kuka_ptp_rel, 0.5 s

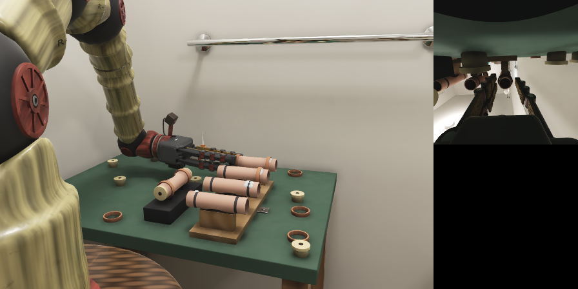R joints -1 60 23 59 -67 99 -34, 634 -243 65, -38 -92 -10, 92 -39 0, 45. Torso joints 150. Camera -233 -183 336, 97 -3 -26, -4 -100 -2

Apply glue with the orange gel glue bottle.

PTP_REL {A1 -0.90, A2 -0.19, A3 -0.08, A4 0.07, A5 -0.14, A6 0.08, A7 -0.23}
GRIP(49.8)
